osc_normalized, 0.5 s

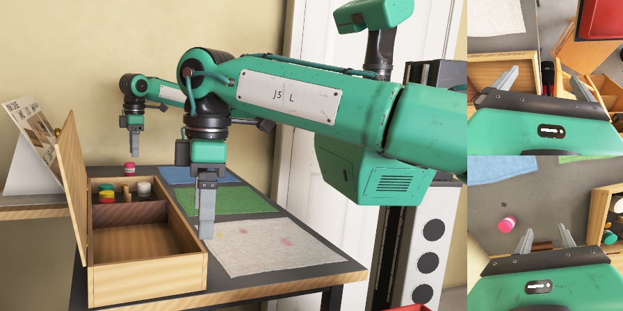R 707 -248 115, 0 -1 -100, -23 97 -1, 52. L 526 399 150, 0 0 -100, 0 100 0, 110. Base. Camera 566 925 351, -15 -97 -20, -99 14 6

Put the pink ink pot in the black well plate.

[0.135, -0.507, -0.028, 0.004, 0.004, 0.000, -0.06, 0.000, 0.000, 0.000, 0.000, 0.000, 0.000, -1.00, 0.000, 0.000, 0.000]
